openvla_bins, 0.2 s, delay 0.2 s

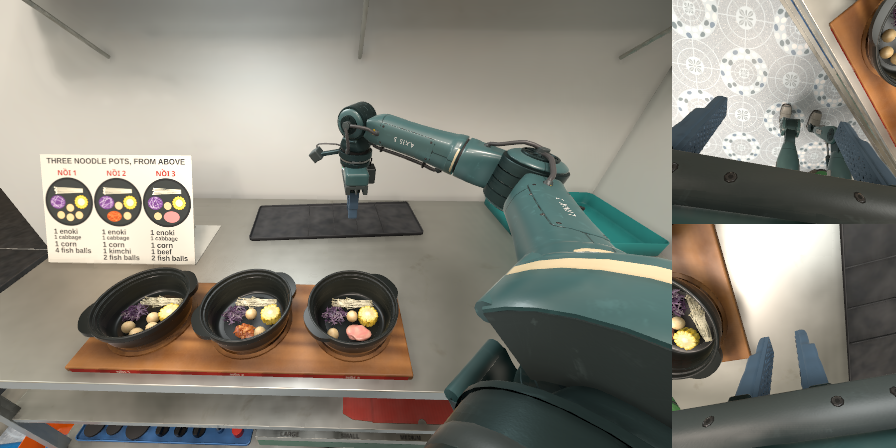R 39 -35 645, -1 80 60, -6 -60 80, 24. L -499 159 268, 0 82 57, 79 -35 51, 110. Base. Head -38 35. Camera 526, 0 -82 -57

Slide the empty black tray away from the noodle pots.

129 128 128 128 128 128 55 128 128 128 128 128 128 255 128 128 128 128 128
